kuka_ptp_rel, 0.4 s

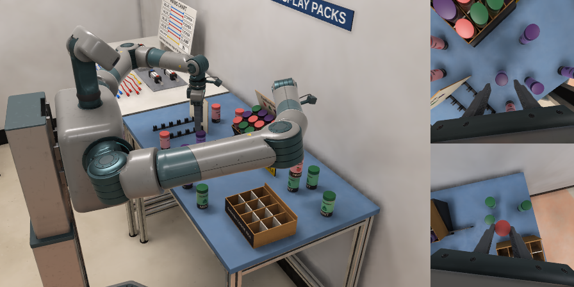R joints 101 18 -96 86 -93 86 -98, 705 -56 191, 23 -5 -97, -24 -97 0, 41. L joints 86 69 -82 122 -89 94 -150, 487 376 131, 0 0 -100, -41 -91 0, 66. Torso joints 682. Base. Camera 24 -1156 1025, 28 80 -53, 94 -33 0

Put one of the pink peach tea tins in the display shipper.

R: PTP_REL {A1 1.51, A2 10.71, A3 -0.67, A4 15.89, A5 -0.42, A6 2.54, A7 15.59}
R: GRIP(32.7)
L: PTP_REL {A1 -0.05, A2 0.04, A3 -0.02, A4 -0.05, A5 -0.03, A6 -0.06, A7 -0.09}
L: GRIP(66.2)
